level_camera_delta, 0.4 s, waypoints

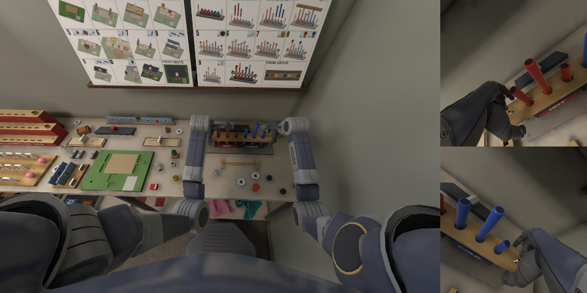R 260 604 465, 0 100 -1, 4 1 100, 40, tips 15 9 124, 15 84 126, 6 44 73, -10 40 65, -21 39 58. L -50 603 473, 1 100 -1, -2 -1 -100, 40, tips 15 -9 124, 15 -84 126, 6 -43 74, -10 -40 65, -22 -40 58. Base. Camera 700, 0 83 56, 100 0 0

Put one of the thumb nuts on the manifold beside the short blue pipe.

R500485500500500500494t500504500i500496500m500500500r500500501l500500501 L500486500500500500501t500500500i500500500m500500500r500500500l501500502 B500500500
